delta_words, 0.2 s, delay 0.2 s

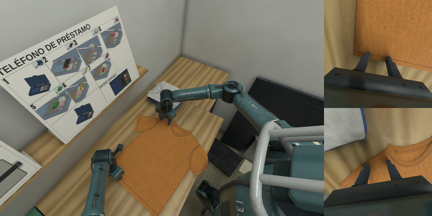R 22 801 535, -1 100 0, 79 1 -61, 47. L -217 803 232, 0 100 1, 79 1 -61, 47. Base. Camera 825, 0 79 62, 100 0 0

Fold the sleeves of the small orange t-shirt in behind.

R down 7 L down 7 tipaway 0 close 3
